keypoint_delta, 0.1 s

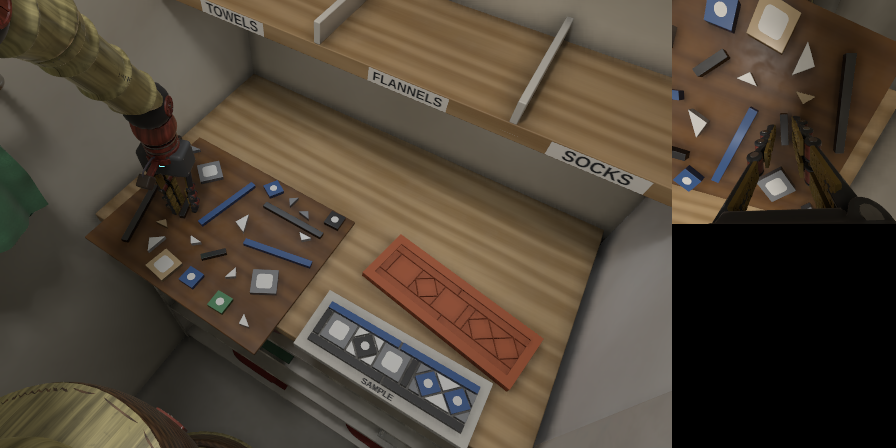R -302 817 599, 0 100 0, -99 0 17, 26. Base. Camera 845, 3 83 56, 100 -3 0

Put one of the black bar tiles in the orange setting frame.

R500499501500499499500499499 B500500500
